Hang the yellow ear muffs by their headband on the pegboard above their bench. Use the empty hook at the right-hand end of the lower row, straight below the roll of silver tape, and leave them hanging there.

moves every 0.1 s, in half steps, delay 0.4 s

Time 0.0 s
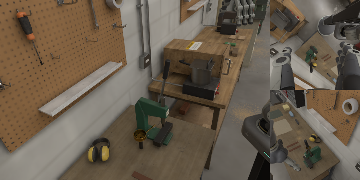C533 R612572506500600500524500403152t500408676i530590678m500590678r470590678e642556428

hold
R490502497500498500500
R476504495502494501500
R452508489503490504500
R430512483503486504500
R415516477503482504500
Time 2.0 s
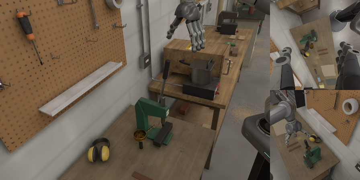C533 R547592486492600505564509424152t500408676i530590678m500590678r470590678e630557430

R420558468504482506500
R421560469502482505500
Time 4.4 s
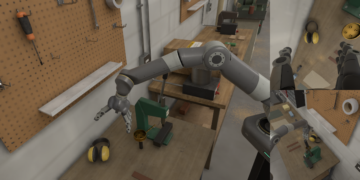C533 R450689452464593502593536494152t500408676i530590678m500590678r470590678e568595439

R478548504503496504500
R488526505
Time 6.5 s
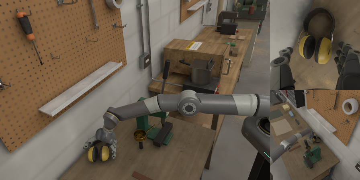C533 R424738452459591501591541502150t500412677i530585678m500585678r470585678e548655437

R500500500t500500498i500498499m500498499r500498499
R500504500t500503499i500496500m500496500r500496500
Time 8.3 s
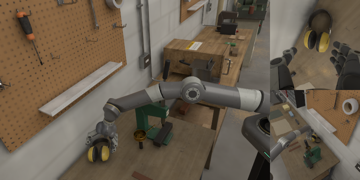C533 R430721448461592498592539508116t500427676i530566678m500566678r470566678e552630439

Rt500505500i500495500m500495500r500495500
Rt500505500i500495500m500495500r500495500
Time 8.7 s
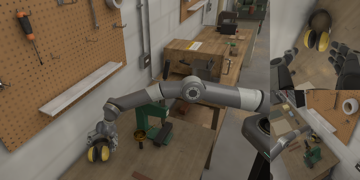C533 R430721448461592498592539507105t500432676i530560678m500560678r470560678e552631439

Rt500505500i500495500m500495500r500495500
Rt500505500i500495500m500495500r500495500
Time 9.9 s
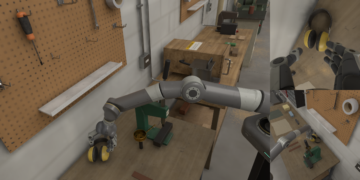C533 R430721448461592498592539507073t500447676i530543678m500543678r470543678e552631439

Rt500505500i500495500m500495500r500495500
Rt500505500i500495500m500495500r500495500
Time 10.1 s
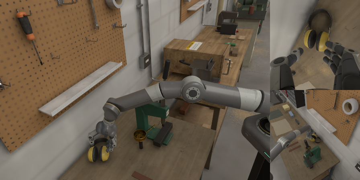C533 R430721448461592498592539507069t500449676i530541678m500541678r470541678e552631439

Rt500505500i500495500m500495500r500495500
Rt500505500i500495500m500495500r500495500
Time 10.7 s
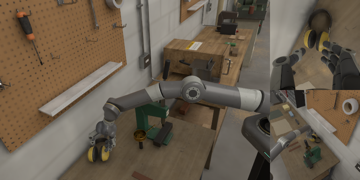C533 R430721448461592498592539507051t500457676i530532678m500532678r470532678e552631439

Rt500505500i500495500m500495500r500495500
Rt500505500i500495500m500495500r500495500
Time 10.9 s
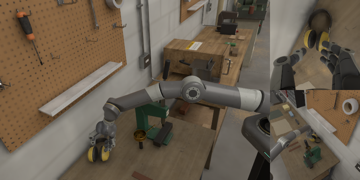C533 R430721448461592498592539507046t500460676i530529678m500529678r470529678e552631439

Rt500505500i500495500m500495500r500495500
Rt500505500i500495500m500495500r500495500
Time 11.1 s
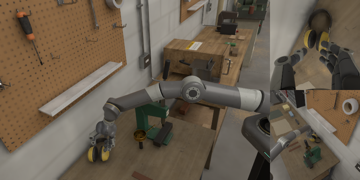C533 R430721448461592498592539507040t500462676i530526678m500526678r470526678e552631439

Rt500505500i500495500m500495500r500495500
Rt500505500i500495500m500495500r500495500
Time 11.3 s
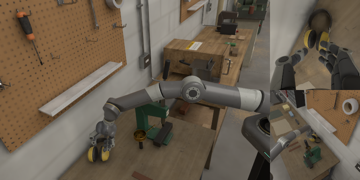C533 R430721448461592498592539507035t500465676i530523678m500523678r470523678e552631439

Rt500505500i500495500m500495500r500495500
Rt500505500i500495500m500495500r500495500
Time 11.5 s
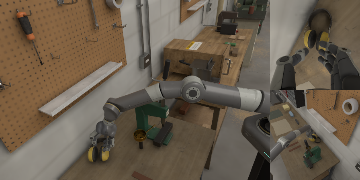C533 R430721448461592498592539507029t500468676i530521678m500521678r470521678e552631439

Rt500505500i500495500m500495500r500495500
Rt500505500i500495500m500495500r500495500
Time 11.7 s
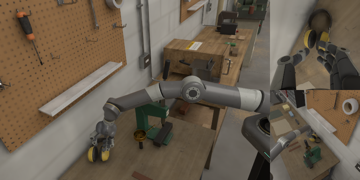C533 R430721448461592498592539507024t500471676i530518678m500518678r470518678e552631439

Rt500505500i500495500m500495500r500495500
Rt500505500i500495500m500495500r500495500
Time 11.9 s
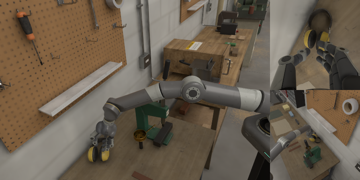C533 R430721448461592498592539507018t500473676i530515678m500515678r470515678e552631439

Rt500505500i500496500m500496500r500496500
Rt500505500
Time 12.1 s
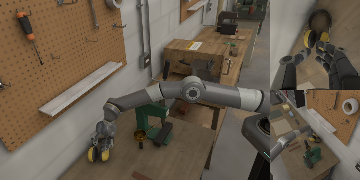C533 R430721448461592498592539507013t500476676i530512678m500512678r470512678e552631439

Ri500505500m500505500r500505500
Rt500494500i500515500m500510499r500515500
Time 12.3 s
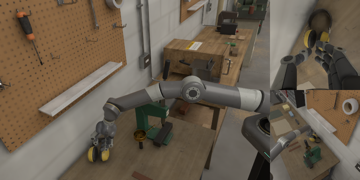C533 R430721448461592498592539507007t500479676i530509678m500509678r470509678e552631439

Rt500485500i500522500m500518500r500522500
Rt500478500i500526500m500523500r500526500
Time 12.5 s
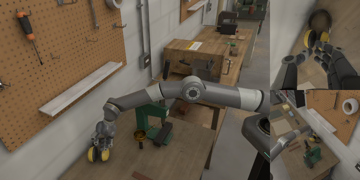C533 R430721448461592498592539507003t500481676i530507678m500507678r470507678e552631439

Rt500473500i500528500m500526501r500528500
Rt500477501i500522501m500531501r500522501
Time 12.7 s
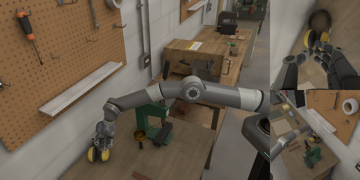C533 R430721448461592498592539507006t500482676i530512678m500511678r470512678e552631439

Rt500471499i500526500m500526501r500526500
Rt500469499i500527500m500531499r500527500
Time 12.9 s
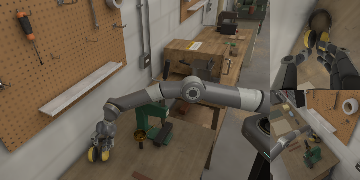C533 R430721448461592498592539507028t500471676i530527678m500523678r470527678e552631439

Rt500465499i500531499m500531499r500531499
Rt500466499i500532499m500533499r500532499
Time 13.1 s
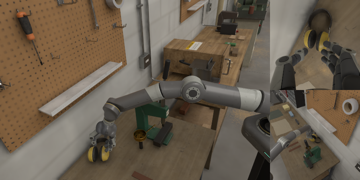C533 R430721448461592498592539507059t500457677i530542679m500539679r470542679e552631439

Rt500479500i500519500m500520500r500520500
Ri500509500r500509500
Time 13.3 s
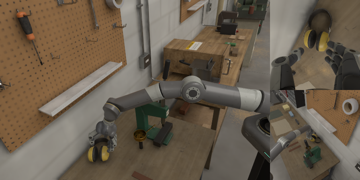C533 R430721448461592498592539507092t500441677i530557679m500556679r470557679e552631439

Rt500497500i500505499m500504499r500504499
Ri500504499r500503499
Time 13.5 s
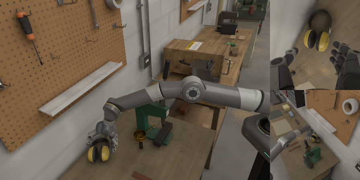C533 R430721448461592498592539507134t500420677i530577679m500578679r470577679e552631439

Rt500497499
R498512504500502500500
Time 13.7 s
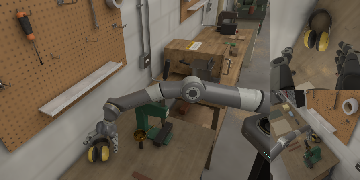C533 R430721448461592498592539507152t500410677i530587679m500587679r470587679e552631439

R494526508499504502500t500502499i500496500m500496500r500496500
R487544512500506504500t500505500i500495500m500495500r500495500
R484556514501508507500t500505500i500495500m500495500r500495500
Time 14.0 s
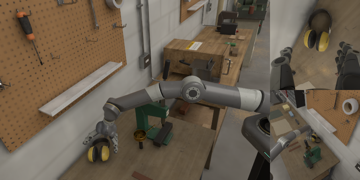C533 R430721448461592498592539507152t500410677i530589678m500589678r470589678e552631439

R481560511t500502501i500499500m500499500r500499500
R480554508501504503500t500508502i500496501m500496501r500496501
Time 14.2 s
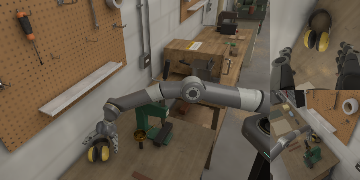C533 R430723449461592499592539506152t500408676i530590678m500590678r470590678e551633439

R484542505t500501500i500499500m500499500r500499500
R487530503t500506502i500496501m500496501r500496501
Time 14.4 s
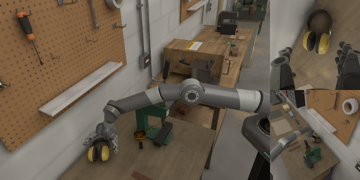C533 R428728450460591500591540504150t500412676i530586678m500585678r470585678e550638439

R493514501t500498498i500500499m500501499r500501499
Rt500498499
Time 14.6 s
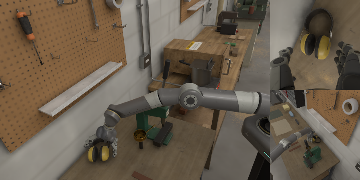C533 R426735451458591500591542502148t500413676i530585678m500585678r470585678e549647438

R498498499
Ri500501500m500501500r500501500
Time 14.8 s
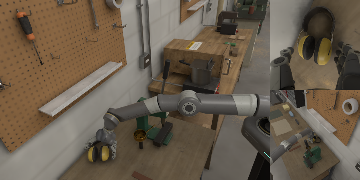C533 R424739452458591501591542502143t500416677i530583679m500583679r470583679e549655437

hold
Rt500503499i500496500m500496500r500496500
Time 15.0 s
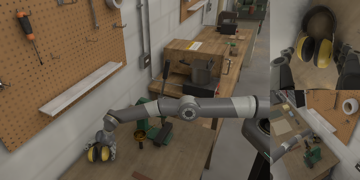C533 R424741452458591501591542502142t500417677i530582679m500582678r470582679e549656437

Rt500505499i500495500m500495500r500495500
Rt500505500i500495500m500495500r500495500
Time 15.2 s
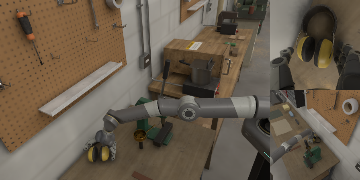C533 R424740452458591501591542502145t500415676i530583678m500583678r470583678e549657437

Rt500503500i500495500m500495500r500495500
Rt500502500i500495500m500495500r500495500
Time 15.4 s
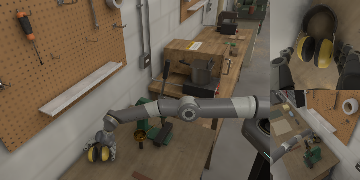C533 R424741452458591501591542502146t500415676i530583678m500584678r470584678e549657437

Rt500502500i500495500m500495500r500495500
Rt500503500i500495500m500495500r500495500
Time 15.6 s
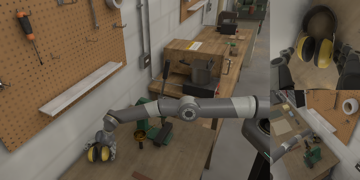C533 R424740452458591501591542502134t500420676i530576678m500577678r470577678e549657437

Rt500503500i500495500m500495500r500495500
Rt500504500i500495500m500499500r500495500
Rt500504500i500495500m500501500r500495500
Rt500504500i500495500r500495500
Rt500504500i500495500r500495500
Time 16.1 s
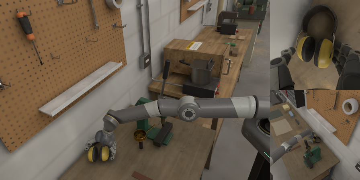C533 R424740452458591501591542502128t500422676i530572678m500573678r470572678e549657437

Rt500504500i500495500r500495500
Rt500499500i500499500r500499500
Rt500507501i500496501m500495501r500496501
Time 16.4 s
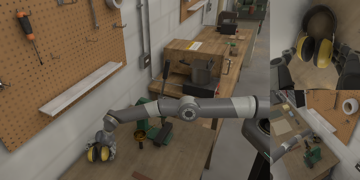C533 R424740452458591501591542502124t500426676i530567678m500573678r470567678e549657437

Rt500517502i500492501m500490502r500491501
Rt500526501i500487501m500486502r500487501
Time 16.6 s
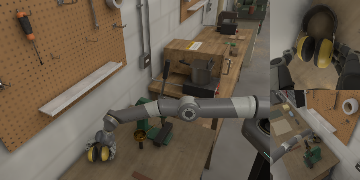C533 R424740452458591501591542502123t500427676i530566678m500573678r470566678e549657437

R503490499
R505480498t500524500i500487500m500487501r500486500
R511464496499498497500t500522499i500487499m500487500r500486499
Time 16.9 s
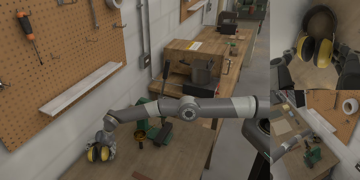C533 R424740452458591501591542502121t500427676i530565678m500572678r470566678e549657437

R517448493498496495500t500519499i500488499m500488500r500487499
R522438491498494495500t500512498i500492499m500491499r500491499
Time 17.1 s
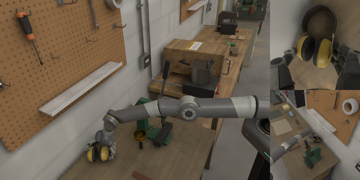C533 R424740452457591501591542502114t500432677i530562678m500569679r470563678e549654437

R526440488500494496500t500510498i500492499m500491499r500492499
R521454490502494496500t500517496i500484499m500484498r500484499
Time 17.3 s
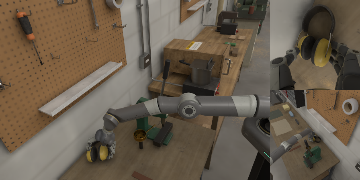C533 R424737451458591501591542502099t500441677i530556679m500563679r470557679e549648438

R511476496t500504501i500495501m500496500r500495501
Rt500503501i500496501m500495500r500496501
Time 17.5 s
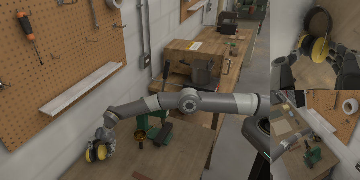C533 R426730450459591500591541503079t500453676i530548678m500556679r470548678e550639439

Rt500502502i500496501m500495500r500496501
Ri500495500m500495500r500495500
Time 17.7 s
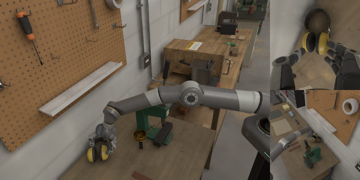C533 R429724449460592499591540506069t500458675i530544677m500550678r470544677e551632439

Rt500505500i500495500m500495500r500495500
Rt500505500i500495500m500495500r500495500
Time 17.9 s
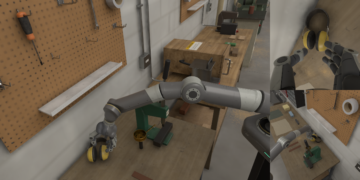C533 R430722449461592499592539507057t500464675i530538678m500544678r470538678e551631439

Rt500505500i500495500m500495500r500495500
Rt500505500i500495500m500495500r500495500
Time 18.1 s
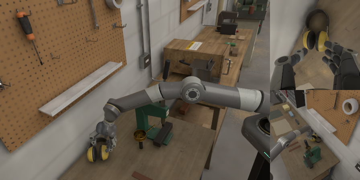C533 R430723449461592499592539507055t500464676i530536678m500542678r470536678e551631439

Rt500505500i500495500m500495500r500495500
Rt500505500i500495500m500495500r500495500
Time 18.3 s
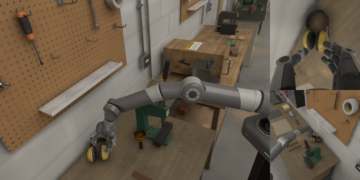C533 R430722449461592499592539507051t500466676i530534678m500540678r470534678e551631439

Rt500505500i500495500m500495500r500495500
Rt500505500i500495500m500495500r500495500
